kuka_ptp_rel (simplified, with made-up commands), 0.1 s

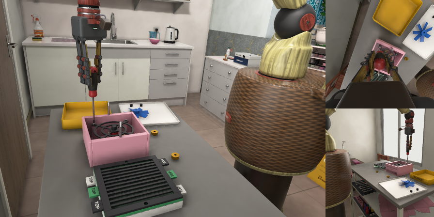R joints -10 32 23 72 1 53 50, 709 128 236, 0 1 -100, -65 -76 -1, 29. Torso joints 366. Camera 510 848 434, -4 -93 -37, -100 2 7

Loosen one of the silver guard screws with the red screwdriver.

PTP_REL {A1 -0.03, A2 -0.09, A3 0.07, A4 0.05, A5 -0.03, A6 -0.01, A7 -12.89}
GRIP(20.5)
